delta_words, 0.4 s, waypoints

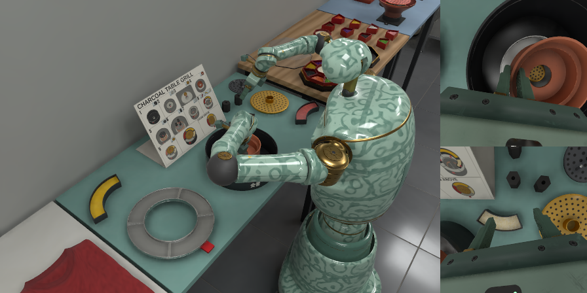R 117 989 1460, -35 92 16, 43 0 90, 72. L 42 1035 1097, -20 95 24, 70 -4 71, 13. Base. Camera 1130, 0 67 74, 100 0 0

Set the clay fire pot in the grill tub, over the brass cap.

R right 0 L left 2 down 18 away 1 tipaway 1 cw 1 tipright 1 close 13 B500500500
